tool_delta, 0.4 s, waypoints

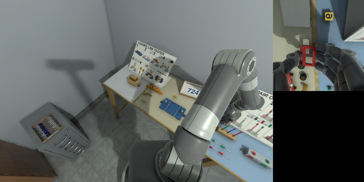R 604 809 363, -8 99 7, 73 10 -67, 33, tips 0 -55 176, 30 1 171, 0 1 171, -30 1 171. Base. Camera 846, 0 79 61, 100 0 0

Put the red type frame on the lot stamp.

R500498483500500500486t500509499i500496498m500495497r500497499 B501500500
